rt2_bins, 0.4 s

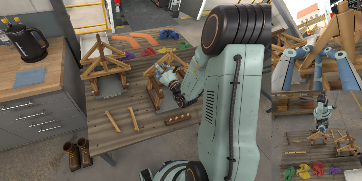R 529 -94 1042, 99 14 -1, 8 -63 -78, 12, tips 0 -19 148, 7 9 144, -6 9 144. Base. Head -17 53. Camera 43 188 1526, 58 -18 -80, -30 -96 0

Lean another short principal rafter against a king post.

0 128 128 125 128 128 128 255 128 127 129 129 129 129 127 129 129 128 128 128 128 128
